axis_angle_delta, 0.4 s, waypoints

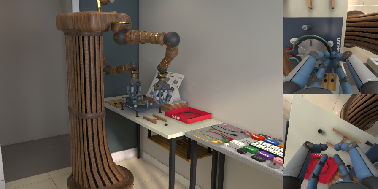R 377 -387 179, 0 0 -100, 43 91 0, 36, tips 0 -28 179, 27 0 178, 0 27 178, -28 0 179. L 368 -9 158, -1 1 -100, -78 -63 1, 10, tips 0 15 179, 16 -1 179, 0 -15 179, -14 0 179. Base. Camera -1232 -2184 789, 60 77 -22, 79 -61 0

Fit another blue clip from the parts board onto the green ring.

right position: 0.0 0.0 0.0; rotation: 0.87 -0.48 0.10 0.1; thumb: 0.0 0.0 0.0; index: 0.0 0.0 0.0; middle: 0.0 0.0 0.0; ring: 0.0 0.0 0.0
left position: -0.1 -2.7 -3.4; rotation: -0.77 -0.63 -0.14 0.7; gripper: 0.0; thumb: 0.0 -0.9 -0.6; index: -1.4 0.0 -0.7; middle: 0.0 1.3 -0.8; ring: 1.1 0.1 -0.6
base: 0.0 0.0 0.0
